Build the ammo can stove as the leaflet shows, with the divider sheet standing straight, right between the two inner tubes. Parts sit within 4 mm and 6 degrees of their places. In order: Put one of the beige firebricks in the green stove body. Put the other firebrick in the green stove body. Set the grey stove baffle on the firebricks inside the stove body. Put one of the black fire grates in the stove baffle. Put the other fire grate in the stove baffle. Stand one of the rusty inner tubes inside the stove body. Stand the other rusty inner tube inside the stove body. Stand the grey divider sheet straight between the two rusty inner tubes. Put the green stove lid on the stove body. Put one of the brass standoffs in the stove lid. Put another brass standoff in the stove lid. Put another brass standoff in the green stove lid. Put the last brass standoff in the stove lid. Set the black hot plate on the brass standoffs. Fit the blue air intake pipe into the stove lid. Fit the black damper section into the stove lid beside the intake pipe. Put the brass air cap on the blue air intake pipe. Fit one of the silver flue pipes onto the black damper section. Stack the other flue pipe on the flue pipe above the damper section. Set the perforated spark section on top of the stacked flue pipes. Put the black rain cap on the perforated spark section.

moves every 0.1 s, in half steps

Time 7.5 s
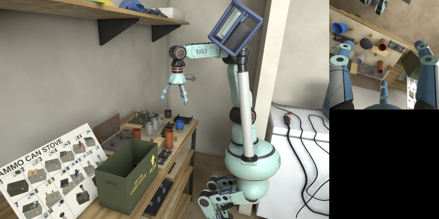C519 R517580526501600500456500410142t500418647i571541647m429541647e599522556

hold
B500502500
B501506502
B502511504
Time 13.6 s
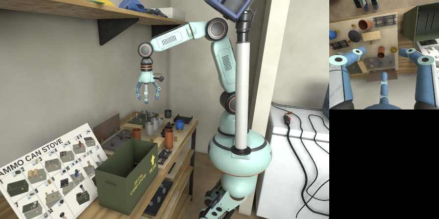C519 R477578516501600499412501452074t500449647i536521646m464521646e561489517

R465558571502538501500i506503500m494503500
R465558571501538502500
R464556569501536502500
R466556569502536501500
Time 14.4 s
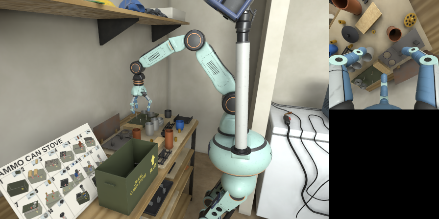C519 R462603547501600499400501508090t500447647i546526646m454526646e539502528

R466556569500536500500
R465558571502536499500
R465558571502538501500
R464558569501538502500
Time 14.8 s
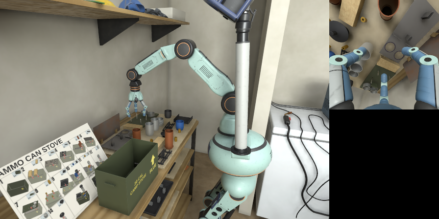C519 R454616563501600500406501535090t500447647i546526646m454526646e528513536

R467558571501536502500
R465562571501536502500
R464564569501538502500
R464566569502538501500
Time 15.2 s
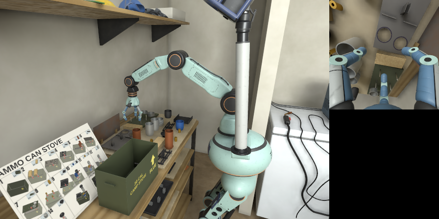C519 R447630578501600499420501560090t500447647i546526646m454526646e519528545

R469566564502532501500
R474564554501528502500
R481552535501520502500
R491536519501510502500
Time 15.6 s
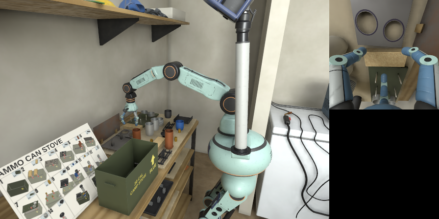C519 R442643588501600499433501574090t500447647i546526646m454526646e513544552

R496516507
hold
hold
hold
hold
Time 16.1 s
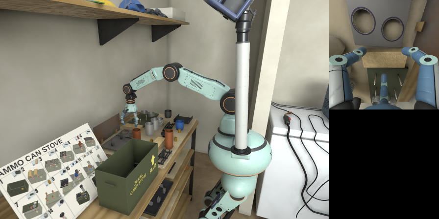C519 R442644589500600500433500574090t500447647i546526646m454526646e513546553

R499518502
R499536504
R499540504
R499532502
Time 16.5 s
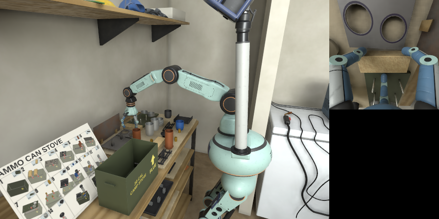C519 R441651590500600500433500574090t500447647i546526646m454526646e512550554

R500520500
hold
hold
Rt500505500i495497500m505497501
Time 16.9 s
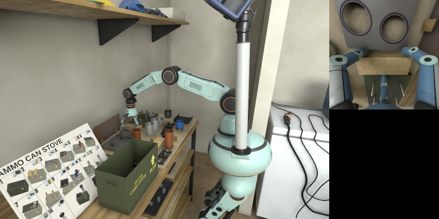C519 R441651590500600501433500574090t500447647i546526646m454526646e511551554

hold
Rt500505500
Rt500505500i496498500
Rt500505500i496498500m505498500
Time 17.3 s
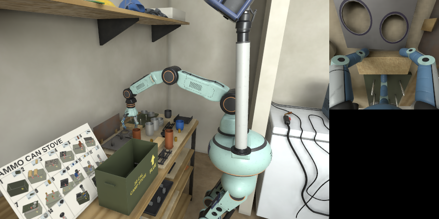C519 R441651590500600501433499574080t500454647i540523647m455526646e511551554

Rt500505500i496498500
Rt500505500i496497500m501500500
Rt500505500i496497500
Rt500505500i496498500m498501500
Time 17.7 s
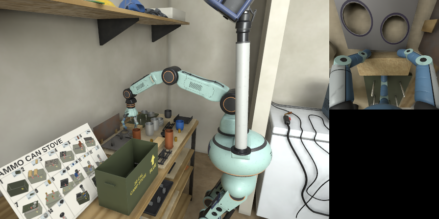C519 R441652589500600500433500574073t500458647i536521647m457525646e511551554

R500502500500500500500t500505500i496498500
Rt500506500i496498500
Rt500501500i496498500
Ri496498500
Ri496498500
Ri496498500
Ri495498500
Rt500504499i496498499m504498500
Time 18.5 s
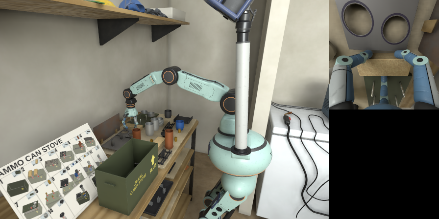C519 R441652589500600500433500574068t500461647i531517647m456525646e511551554

Rt500510498i490495497m512493499
Rt500515496i483491494m519489497
Rt500514496i483491493m520489496
Ri485494494
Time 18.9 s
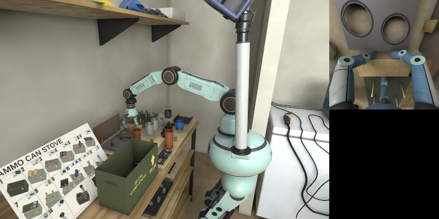C519 R441652589500600500433500574057t500468646i525510645m457525646e511551554

Rt500510497i487498496m520488496
Rm520487496
hold
Ri487500496m519487496
R500496500
R500478500
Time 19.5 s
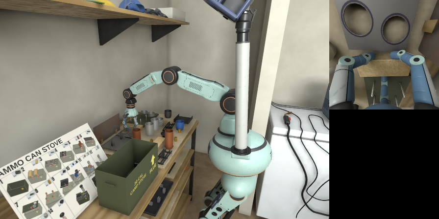C519 R441652589500600500433500574055t500469645i525509644m457525646e511551554

R501456498
R502428487500492500500t500508497i487501496m519487496
R503412470502484499500
R507410446502472499500
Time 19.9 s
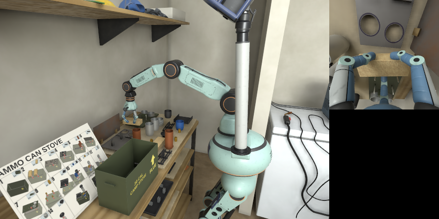C519 R442636585500600501427499568055t500469645i524510644m457525646e514541551

R510422424502460499500
R510440409502452499500
R510452403502448501500
R513462398502446501500
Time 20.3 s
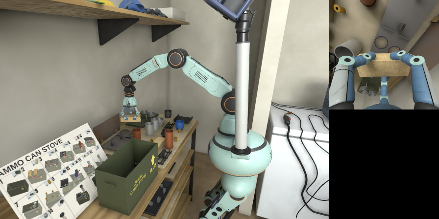C519 R444624565498600502407498537055t500469645i524510644m456525646e519525540

R514466393502444501500i488502497
R511472392500442500500
R511474392500442500500
R512476394501444502500i489496495m521488496
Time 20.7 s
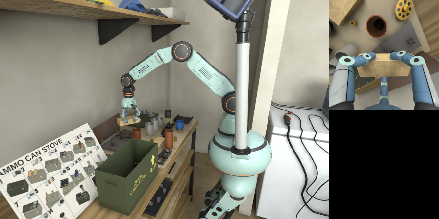C519 R447619541496600502400497494055t500469645i524511644m456525646e524515528

R514474393501444502500
R514474393501444502500
R512476394501444502500i489499496m520488496
R511476392501442502500i489501497
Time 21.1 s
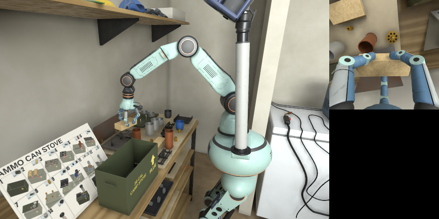C519 R449614518494600500412495452054t500470645i524508644m457525647e529509519

R514476393499442502500
R512474394499444502500
R513474396499444502500i488501497
R512474394499444502500m519487496
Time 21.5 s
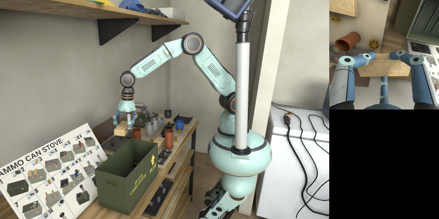C519 R452608494493600497441493420054t500470645i524509644m457525647e532506510

R513476396499444502500
R512476394496442501500
R511474392496442501500
R512476394497444503500
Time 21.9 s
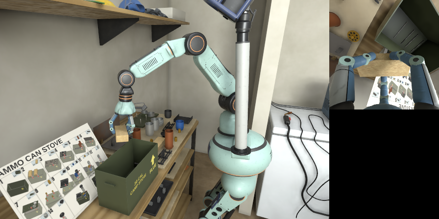C519 R454604471494600493481492402054t500470645i524509644m456524647e534505502

R512476394497444503500
R513476396498444501500
R512480394496444501500
R511486392496444501500i488502497
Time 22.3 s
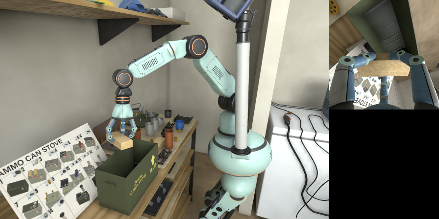C519 R457600447497599489524490404054t500470645i524509644m456524647e533508493

R512494394496444501500
R510510403496448501500
R509524418496456501500
R505530448498472501500
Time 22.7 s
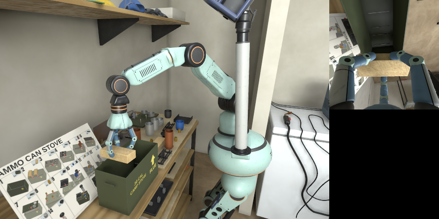C519 R459603427502599487557488419054t500470645i523509644m456524647e529516482

R504530478498488501500
R501518496
R500504500498500501500
hold
hold
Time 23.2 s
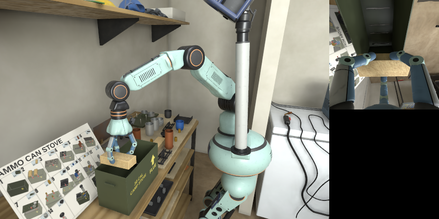C519 R460607425502599487560488421054t500470645i523509644m456524647e528518479

hold
hold
R501496502
Ri488502496
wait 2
R495502506499496498500
R490508509499494498500
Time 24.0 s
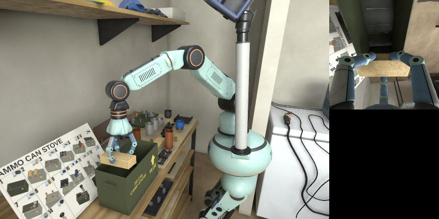C519 R459607426503599487560488421054t500470645i523509644m456524647e527519480

R492514507
R497518503
R500522500i488503496m521489496
R500522500
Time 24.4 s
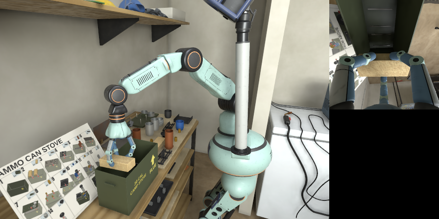C519 R458612427503599487562487422054t500470645i523510644m456524647e526521479

R500524500
R500526500
R502540499
R502554499
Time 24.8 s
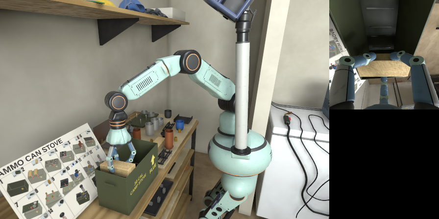C519 R458619427503599487562487422054t500470644i523510644m456525647e524523478

R500562500
R500564500
R500566500
R500566500
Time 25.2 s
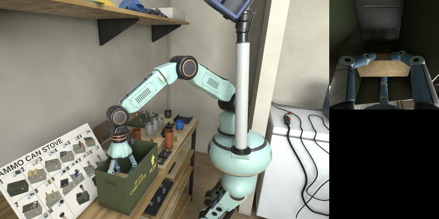C519 R458634427503599486562487422054t500470644i523510644m456525647e521529477

R500564500
R502562499
R500546500
R500530500
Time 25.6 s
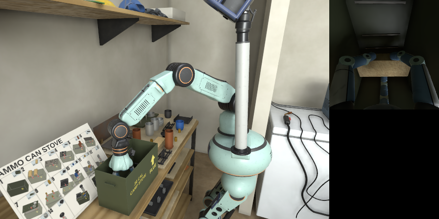C519 R458647427504599486562487422054t500470644i523510644m456525647e517536475

R500512500
hold
hold
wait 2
R500498500501500504500
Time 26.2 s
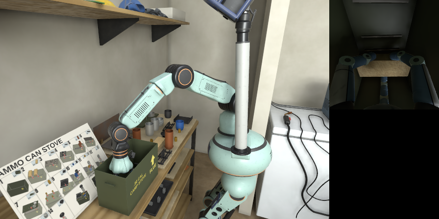C519 R458649427503599487562487422054t500470644i523510644m456525647e517537474

R500500500502500508500
R502500499503500510500
R502502499502500508500
R502504499
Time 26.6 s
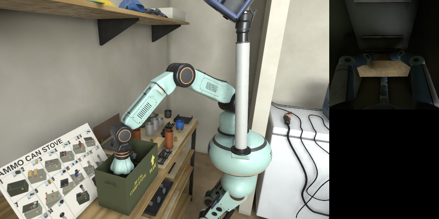C519 R458650427498599489562493422054t500470644i523510644m456525647e518536473

R500508500501500502500
R500508500
R500508500
R500508500
